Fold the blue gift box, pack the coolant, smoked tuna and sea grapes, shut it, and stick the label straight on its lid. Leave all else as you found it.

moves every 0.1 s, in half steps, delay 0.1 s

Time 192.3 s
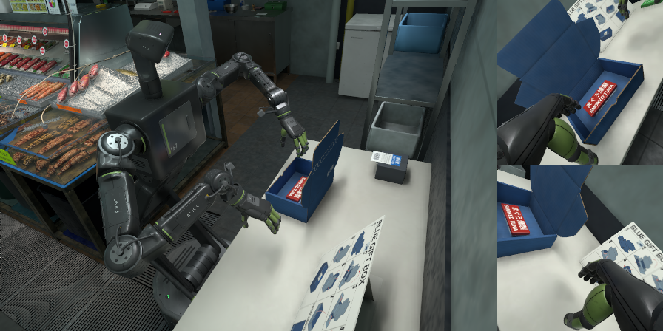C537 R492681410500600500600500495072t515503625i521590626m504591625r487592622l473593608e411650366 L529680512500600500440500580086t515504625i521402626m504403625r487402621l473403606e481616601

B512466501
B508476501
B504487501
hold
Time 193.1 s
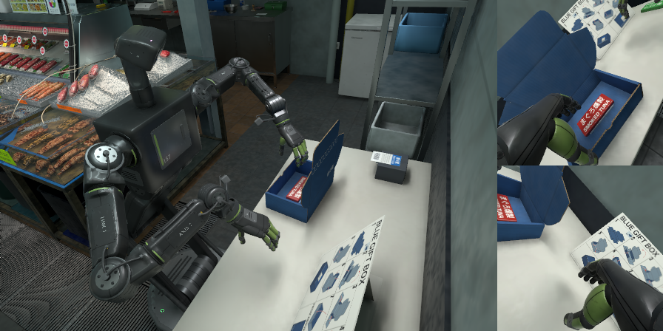C537 R490680397500600500600500495072t515503625i521590626m504591625r487592622l473593608e409650349 L527681499500600500439500579086t515504625i521402626m504403625r487402621l473403606e478616584

hold
hold
hold
hold
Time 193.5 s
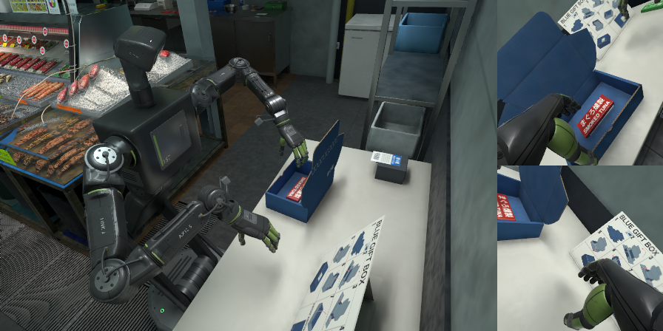C537 R490681396500600500600500495072t515503625i521590626m504591625r487592622l473593608e409650349 L527680498500600500439500579086t515504625i521402626m504403625r487402621l473403606e478616584

R488508462500486500500t500496500i500504500m500504500r500503500l500503499 L521496531500498500500
R477518422500470500500 L546492563500494500500
R470520405501466498500 L554490574500492500500
R471520409501466498500 L553492574500494500500
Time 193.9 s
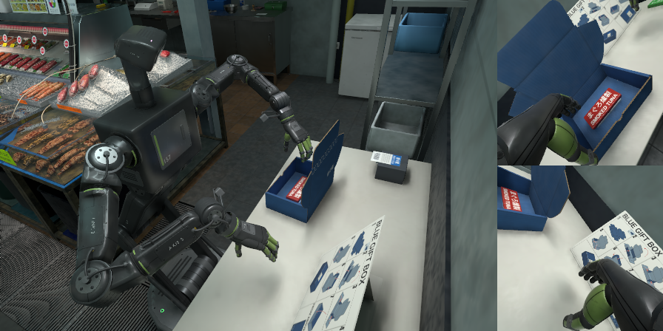C537 R487683386499600500600501509079t515500625i521594626m504594625r487594622l473596607e400647346 L534680507500600500437500578086t515504625i521402626m504403625r487402621l473403606e476613585

R472520410500466500500 L554492576500494500500
R474522410500464500500 L556492575501492498500
R474520410501464498500 L556492575501494498500
R472520410501464498500 L554492576500494500500
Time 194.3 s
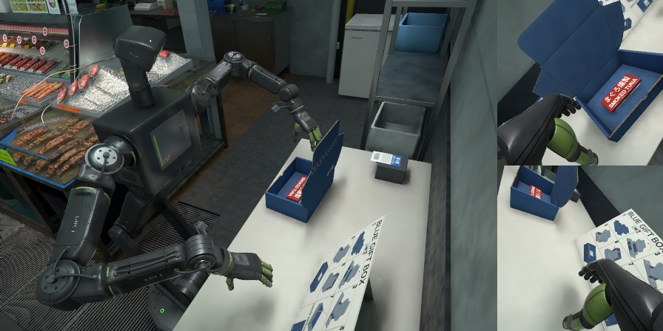C537 R481688366500600500594500535080t515499625i521594626m504594625r487594622l473596607e387641342 L546679523500600500433500574086t515504625i521402626m504403625r487402621l473403606e473610586

R472520410500464500500 L553492574500494500500
R474522412498464499500 L550492569501494498500
R474520412498464499500 L530496542501496498500
R474520412500464500500 L508498513
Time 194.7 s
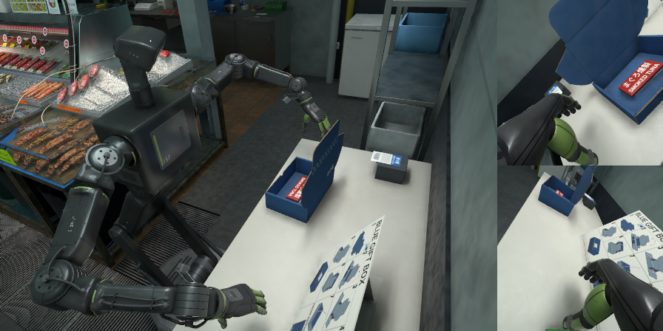C537 R475693346500600500581500558080t515499625i521594626m504594625r487594622l473596607e384641342 L558678539500600500430500571086t515504625i521402626m504403625r487402621l473403606e475612585

R474520410498464499500
R474520417498468499500 L496496499
R483512447500480500500
hold
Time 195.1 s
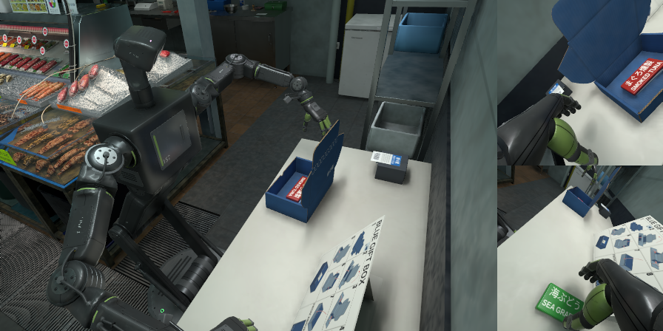C537 R470698328500600501565500576080t515499625i521594626m504594625r487594622l473596607e392643343 L558678539500600500430500571086t515504625i521402626m504403625r487402621l473403606e475612585

hold
hold
R498498499498500499500
hold
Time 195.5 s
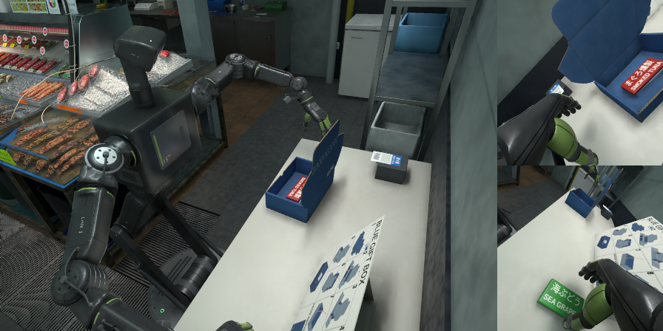C537 R470698328500600500564500577080t515499625i521594626m504594625r487594622l473596607e394643343 L558678539500600500430500571086t515504625i521402626m504403625r487402621l473403606e475612585

L500498500
L502498501
hold
hold
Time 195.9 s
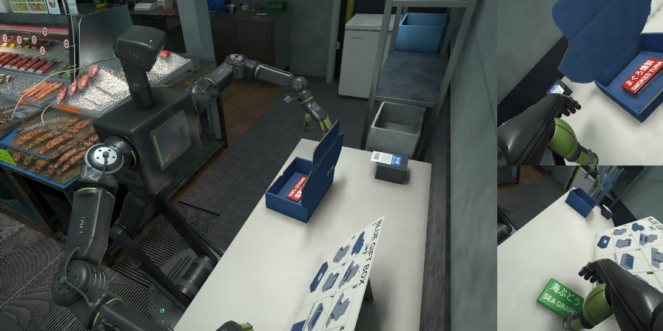C537 R470698327500600500564500577080t515499625i521594626m504594625r487594622l473596607e394643343 L559678539500600500430500571086t515504625i521402626m504403625r487402621l473403606e475612585

hold
R492530497500498500500t500504500i500496500m500495500r500495500l500496502
R491558495500496500500t500510500i500490500l500491503e513516507
R493560495m500495500r500495500l500494502
R497546497t500504500i500496500m500495500r500495500l500495501
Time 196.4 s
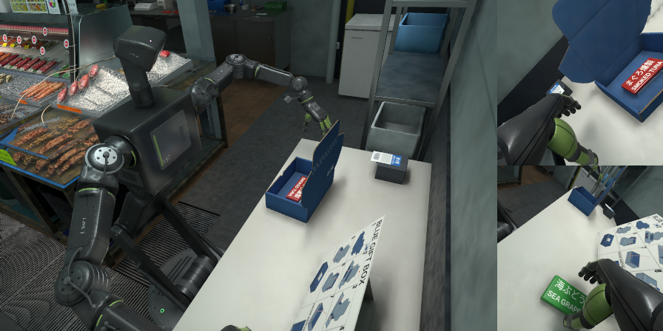C537 R469704327500600500563500578073t515503625i521590626m504591625r487591622l473592608e395645344 L559678539500600500430500571086t515504625i521402626m504403625r487402621l473403606e475612585

R497534501t500503500i500498500m500495500r500495500
R498520499t500501500m501500500
R498510499t500506500i500496500m501500500
Rt500501500i500499500m500499500
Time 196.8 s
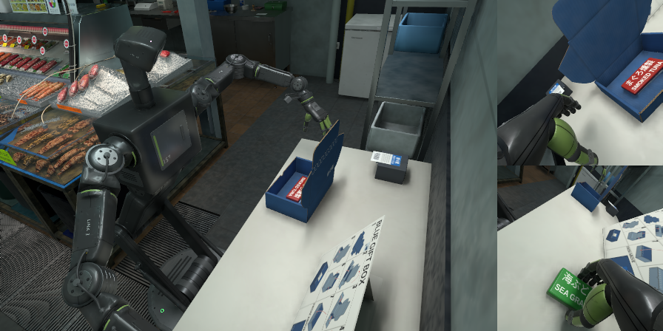C537 R469712326500600500563500578062t515509625i521585626m504586625r487585622l473587609e397648345 L559678539500600500430500571086t515504625i521402626m504403625r487402621l473403606e475612585

Rt500505500i500498500m500496500
Rt500507500i500497500m500495500r500494500l500494500
Rt500511499i500494499m500495499
Rr500494500l500494500
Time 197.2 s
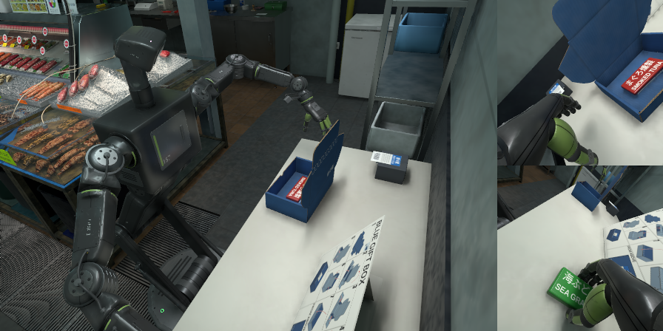C537 R469713326500600500563500578057t515511625i521583626m504584625r487584622l473586609e397648345 L559678539500600500430500571086t515504625i521402626m504403625r487402621l473403606e475612585

Rt500511499i500493500m500496500r500499500l500496500
Rt500512499i500493500m500496500r500499500
Rr500498500l500497500
R497496501m500496500
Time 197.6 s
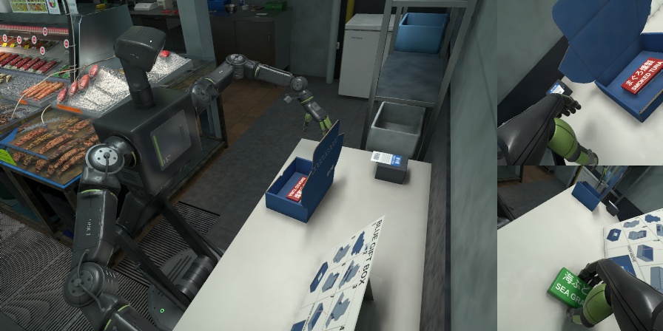C537 R469713326500600500563500578052t515513625i521580626m504581625r487581622l473578609e397648345 L559678539500600500430500571086t515504625i521402626m504403625r487402621l473403606e475612585

R497486501i500493500
R498470499i500493499
R498436499
R498410499
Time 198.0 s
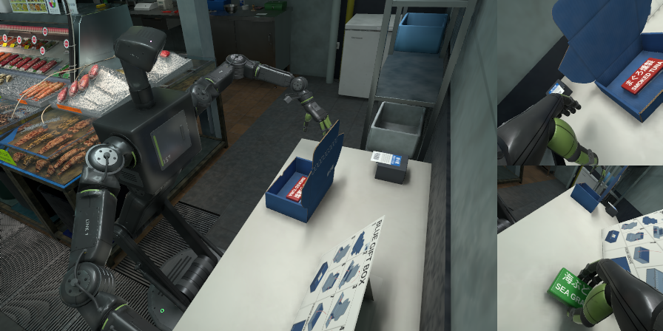C537 R469708327500600500563500578051t515514625i521580626m504580625r487580622l473577609e396647345 L559678539500600500430500571086t515504625i521402626m504403625r487402621l473403606e475612585

R498432499
hold
hold
hold
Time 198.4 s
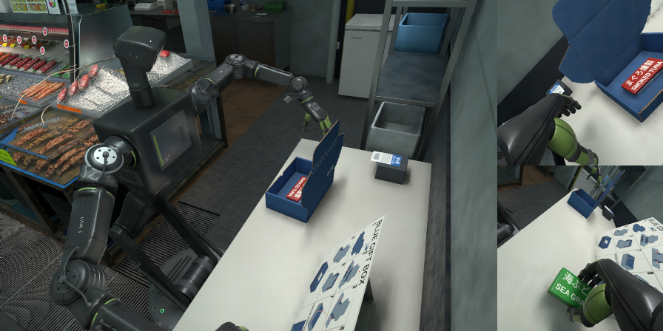C537 R469698327500600500563500578051t515513625i521579625m504580625r487580622l473577609e393643343 L559678539500600500430500571086t515504625i521402626m504403625r487402621l473403606e475612585

hold
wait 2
R499498502
hold
hold
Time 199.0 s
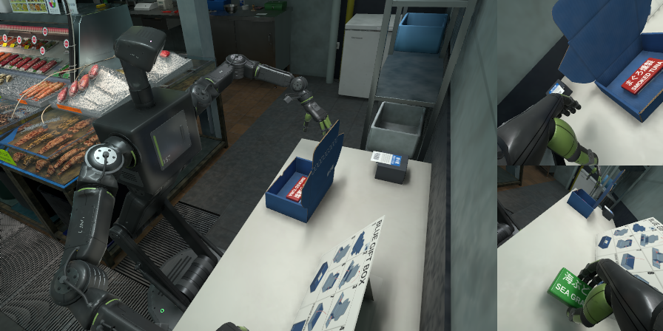C537 R469698327500600500563500578051t515513625i521579625m504580625r487580622l473577609e394643343 L559678539500600500430500571086t515504625i521402626m504403625r487402621l473403606e475612585

hold
B500502500
B500509498
B500519497
B500529495
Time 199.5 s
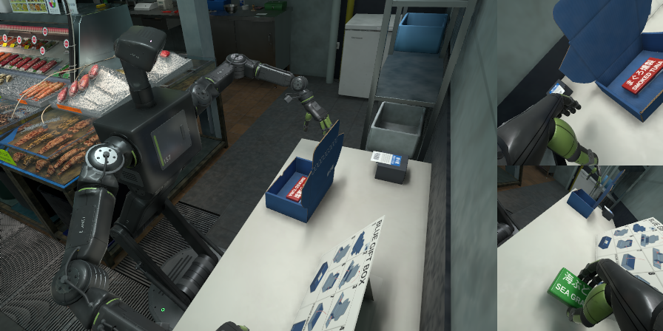C537 R469698328500600500563500578051t515513625i521579625m504580625r487580622l473577609e394643344 L560677540500600501430500571086t515504625i521402626m504403625r487402621l473403606e476612586

B500537494
B499545492
B499551491
B500556490
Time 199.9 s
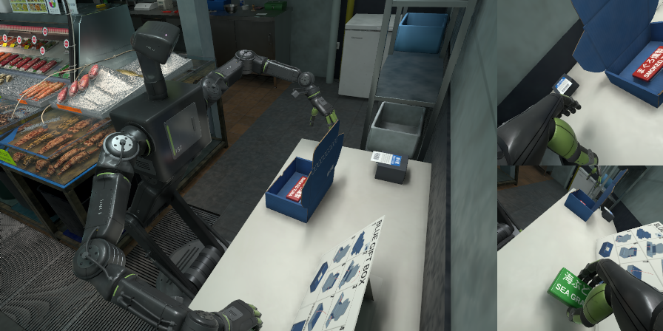C537 R475698343500600500564500576051t515513625i521579625m504580625r487580622l473577609e399643358 L569678553500600500431500573086t515504625i521402626m504403625r487402621l473403606e485612599

B500559490
B500561490
B500561490
B500558490
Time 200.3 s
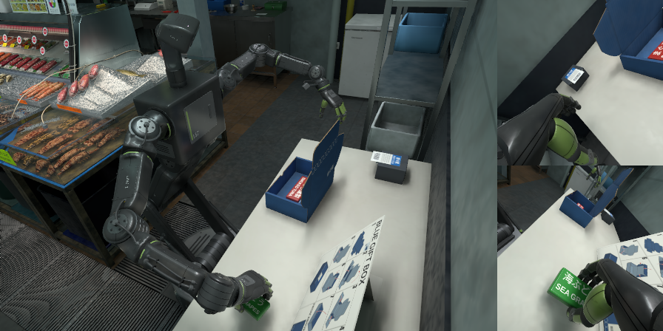C537 R483698363500600500567500574051t515513625i521579625m504580625r487580622l473577609e407643381 L584678571500600500434500575086t515504625i521402626m504403625r487402621l473403606e501612619

B499555491
B499550492
B500544492
B500537493
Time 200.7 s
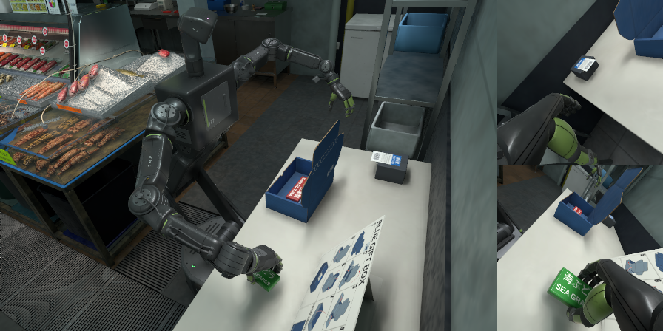C537 R491698383500600500569500573051t515513625i521579625m504580625r487580622l473577609e416643403 L598678587500600500436500577086t515504625i521402626m504403625r487402621l473403606e517612637

B500529495
B500519497
B500509499
Rt501512498m500497499r501498499
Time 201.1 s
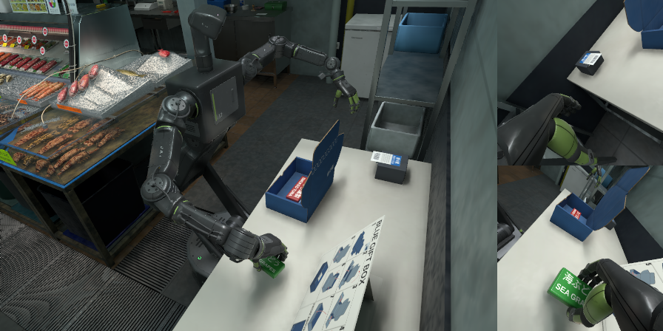C537 R495698391500600500570500572051t515513625i521579625m504580625r487580622l473577609e421643414 L605678594500600500437500577086t515504625i521402626m504403625r487402621l473403606e525612647

hold
hold
hold
hold
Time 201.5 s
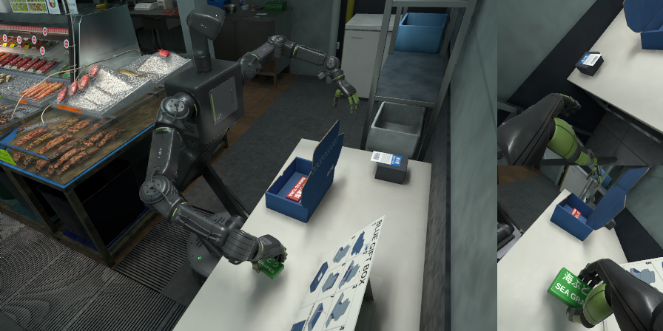C537 R494698390500600500570500572051t516514624i521580625m504580625r488580621l473577609e421643414 L604677593500600500437500577086t515504625i521402626m504403625r487402621l473403606e526612648

hold
hold
hold
R501486539500516500500
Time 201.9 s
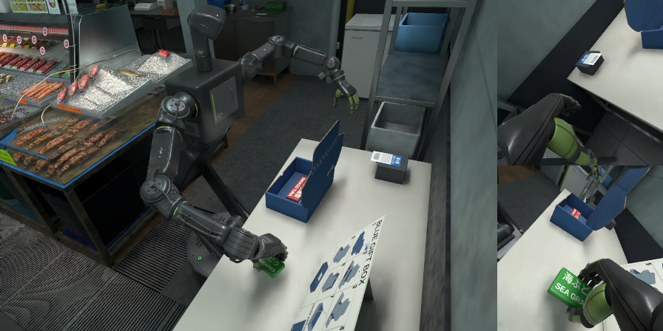C537 R495698391500600500570500572051t516514624i521580625m504580625r488580621l473577609e421643414 L604678594500600500437500577086t515504625i521402626m504403625r487402621l473403606e526612648

R505474582500532500500
R505466601500536500500
R507466602500538500500
R509468601501538498500
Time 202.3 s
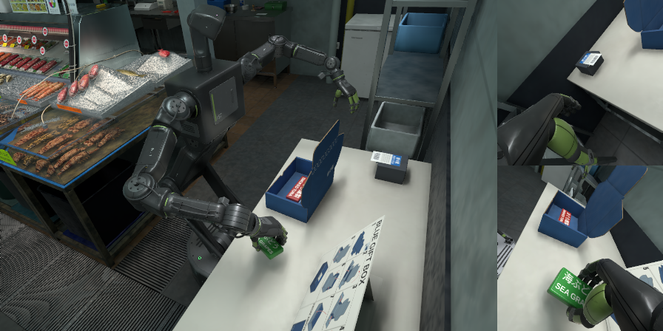C537 R497693408499600499584501555051t516514624i521580625m504580625r488580621l473577609e410640415 L604678594500600500437500577086t515504625i521402626m504403625r487402621l473403606e526612648

R510468599503536499500
R510470597502536501500
R513472596502538501500
R518476593502538501500
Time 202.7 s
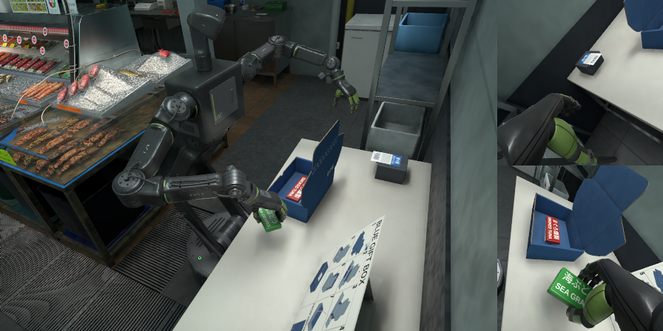C537 R500687429499600499595501530051t516514624i521580625m504580625r488580621l473577609e403637415 L604678594500600500437500577086t515504625i521402626m504403625r487402621l473403606e526612648

R526482590502538501500
R533488586503538499500
R540492580501538498500
R547496576500538500500e603552515
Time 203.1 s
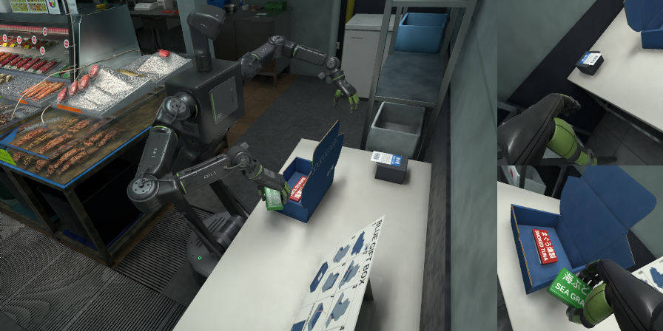C537 R507683448500600500600500502051t516514624i521580625m504580625r488580621l473577609e412643415 L604678594500600500437500577086t515504625i521402626m504403625r487402621l473403606e526612648

R553500574500538500500
R554502574500538500500
R554504574500536500500
R556504571500536500500
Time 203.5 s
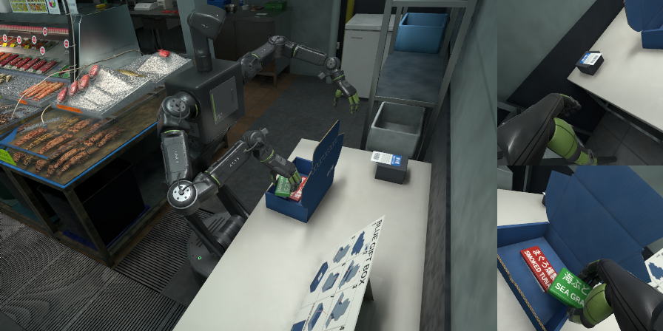C537 R519684465500600500597500474051t516514624i521580625m504580625r488580621l473577609e436654421 L605678594500600500437500577086t515504625i521402626m504403625r487402621l473403606e526612648

R556508571500536500500
R553520567500534500500
R545538558500530500500e571524569
R527566533499518497500e525526543
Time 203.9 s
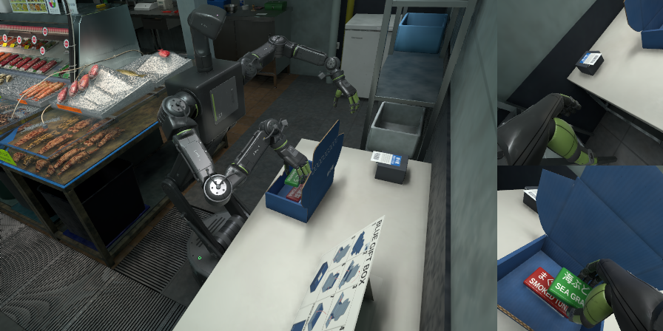C537 R532688480499600501586501450051t516514624i521580625m504580625r488580621l473577609e459662436 L604678594500600500437500577086t515504625i521402626m504403625r487402621l473403606e526612648

R510584508e487530519
R499570496
R496538494
R496514499
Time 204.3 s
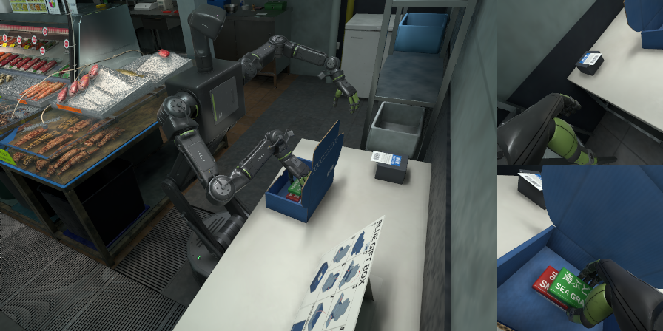C537 R534703482500600500584500445051t516514624i521580625m504580625r488580621l473577609e460668442 L604678594500600500437500577086t515504625i521402626m504403625r487402621l473403606e526612648

R497502501t499508500i499495500r500499500
Rt500503500i500498500m500499500r500499500
Rt500499500i500501500m500501500r500501500l500501500
Rt500497500i500503500m500504500r500504500l500504500
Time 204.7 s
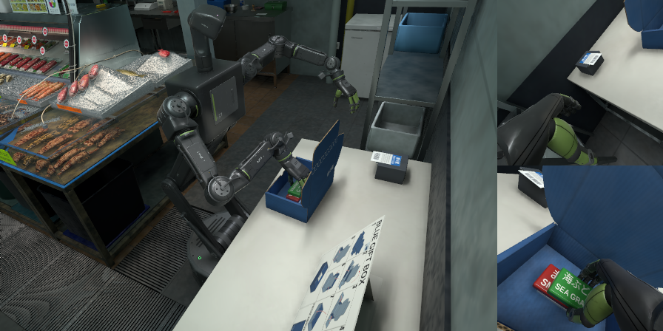C537 R534704482500600500584500445052t516513624i521580625m504580625r488580621l473577609e459669442 L604678594500600500437500577086t515504625i521402626m504403625r487402621l473403606e526612648

Rt500496500i500505500m500506500r500506500l500506500
Rt500493500i500508500m500507500r500507500l500511500
Rt500495500i500505500m500504500l500509500
hold
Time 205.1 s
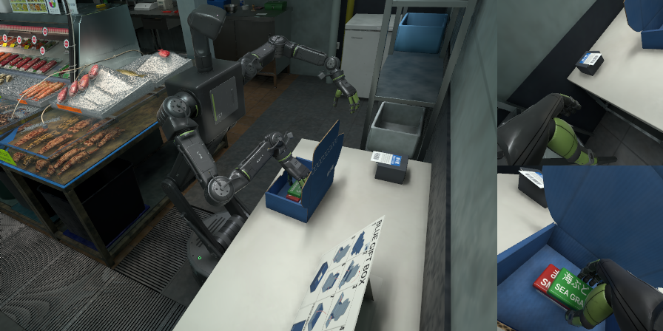C537 R534704482500600500584500445064t516507624i521587626m504587625r488586621l473587610e459669442 L604678594500600500437500577086t515504625i521402626m504403625r487402621l473403606e526612648

Rt499500500
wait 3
R498482499t500497500i500503500m500504500r500504500l500503499 L468500465497498501500t500490500i500511500m500513501r500512500l500511503
R498462499 L439504432496496505500l500512503
R496440501500500500500 L426506421496496505500t500490499i500510499m500512500r500512500l500512502
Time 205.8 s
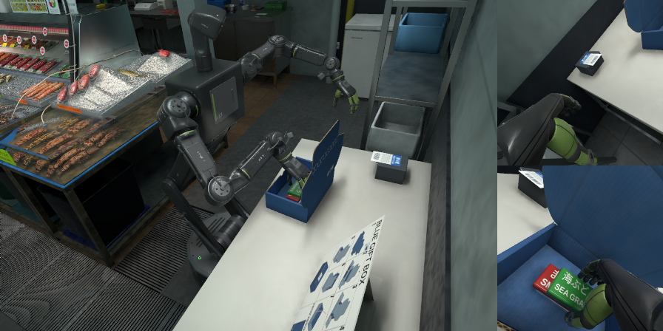C537 R534703482500600500584500445067t515506624i521588626m504588625r488588621l473590609e460668442 L602678591500600499436500577082t515502625i521404626m504405625r487404622l473406607e525611648

R494422500t500506500i500494500m500493500r500493500l500494501 L429506420496496505500t500491500i500510500m500512500r500512500l499507499
R494410498498498499500t500512500i500489500m500488500r500487500l500488501e532464492 L429506420496496505500t500490500i500512500m500512500r500512500
R495406496497496497500i500489500m500488500l500487501e533458490 L429506420494496504500t500489500i500512500m500512500r500512500l500507499
R496406494497496497500t500511500i500488500m500488500r500488500l499489500e531458492 L429506420494494504500t500490500i500511500m500506500r500505500l500504500
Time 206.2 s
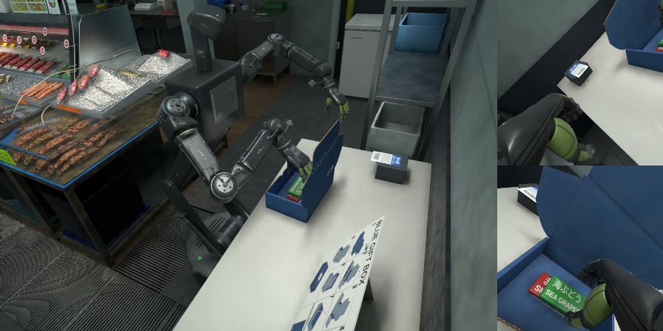C537 R534687482501600499584499446061t515509625i521585626m504585625r488585621l473585610e465663440 L586680574496600496434500575053t515489625i521420626m504422626r487421622l472421609e525610648

R496406492497496497500t500499500i500499500m499500500r500495500l500497500e531452490 L429506420494494506500t500490500i500505500m500505500r500505500l500505500
R497404490496494494500t500504500i500497500m500499500r500495500l500497500e531430479 L430506420495496507500t500497500i500504500r500503500l500504500
R497404490496494494500i500496500m500496500l500498500e527404465 L429506420496496505500t500496500
R498406489496494494500m500495500r500498500e518392462 L430506420494496504500t500497499i500504499m500501499
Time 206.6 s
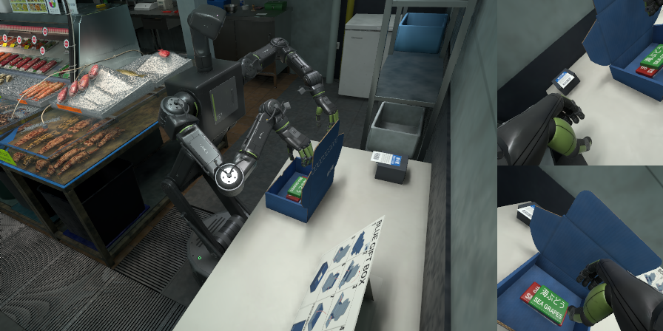C537 R534667480504600497586495449047t515515625i521577626m504578625r488575621l473577610e471651437 L571682556492599492432500573033t515478625i521429625m504430626r487429622l472426609e528616646

R497406490496494494500t500504500m500495500e511384468 L430506420494496504500t500498500i500501500
R497406490495496496500t500506499i500497499m500499500e504380472 L428506422496496505500
R498406489495496496500t500503500i500499500m500499500e495382477 L428506422496496505500m500499500
R505406485496494494500t500501500e480382478 L429508420496496505500
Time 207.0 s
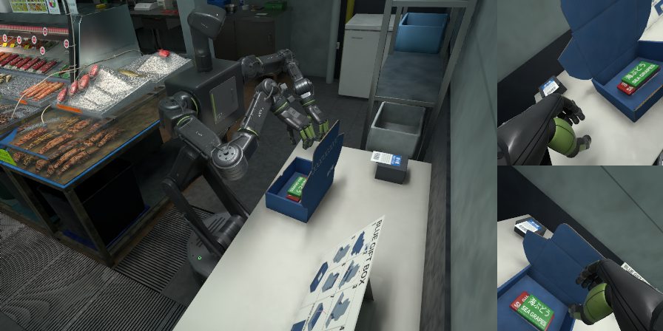C537 R534647478508599493587489453036t515521624i521572625m504572625r488573621l472574610e473626430 L556683539489599488429500571029t515476625i521431625m504431625r487430622l473428609e536630639

R514412479496492494500i500501500e475394487 L431508419494496504500
R535432468496494492500e479432493 L434506417494496504500
R553460457496494492500 L434508417496496505500
R568490452496494492500 L429508420496496505500
